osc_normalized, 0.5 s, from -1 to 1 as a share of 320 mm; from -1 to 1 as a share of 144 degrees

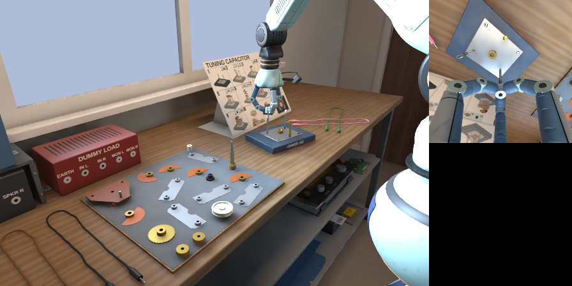R 498 -187 913, 0 0 -100, 11 99 0, 11, tips 0 -13 132, 12 6 132, -12 7 132. Base. Camera -57 641 1234, 64 -65 -40, -72 -69 -3

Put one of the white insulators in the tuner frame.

[0.001, -0.001, -0.024, 0.000, 0.000, 0.000, 1.00, 0.000, 0.000, 0.000, 0.000, 0.000, 0.000, 0.000, 0.000, 0.000, 0.000, 0.000, 0.000]
